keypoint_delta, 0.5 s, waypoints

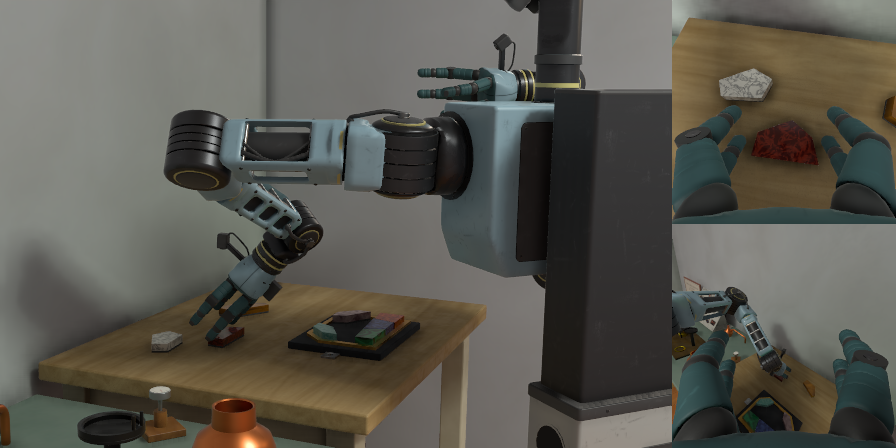R 168 37 1580, -98 7 -20, -21 -23 95, 112, tips 19 -66 131, 19 66 131, -19 66 131, -19 -66 131. L -200 424 1565, -64 76 15, 24 0 97, 89, tips 19 53 131, 19 -52 131, -19 -52 131, -19 52 131. Base. Camera 464, 0 16 99, 100 -1 0

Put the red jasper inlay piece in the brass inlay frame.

R500500500500500501500500501 L500510499502500506498500498t500500500i500500500m500500500r500500500 B500500500
